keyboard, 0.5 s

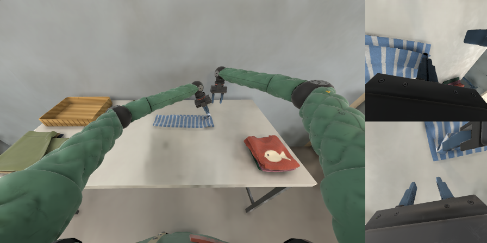R 263 530 798, -1 97 -24, -100 0 4, 51. L 185 568 722, 44 89 -9, 90 -44 -1, 2. Base. Head 0 42. Camera 1431, 0 68 73, 100 0 0

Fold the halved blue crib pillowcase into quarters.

R> a7 f6 s7 i1 L> a6 r46 s37 i7 q3 j9 x2
